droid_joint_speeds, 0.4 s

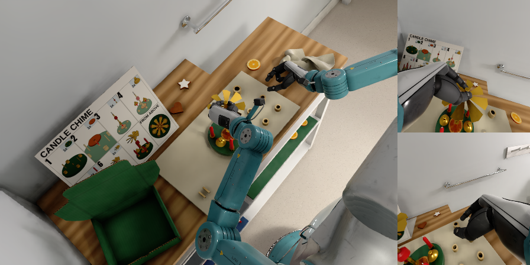R joints 67 66 -85 124 9 -55 144, 524 -226 1044, 50 59 -64, 77 -64 1, 12, tips 16 28 124, 15 66 126, 6 43 74. L joints 52 8 -58 105 -2 -84 118, 552 -51 1097, 47 -64 -61, -81 -59 0, 1, tips 15 -36 124, 16 -58 125, 7 -45 63. Torso joints 382. Base. Camera 117 328 2027, 40 -24 -88, -69 -72 -12

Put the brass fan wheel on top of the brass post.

[0.00, 0.00, 0.00, 0.00, 0.00, 0.00, 0.00, 0.88, 0.000, 0.000, 0.000, 0.000, 0.000, 0.000, 0.000, 0.000, 0.000, -0.02, 0.00, -0.01, -0.01, -0.02, 0.02, 0.01, 1.00, 0.000, 0.000, 0.000, 0.000, 0.000, 0.000, 0.000, 0.000, 0.000, 0.000, 0.000, 0.000, 0.000]
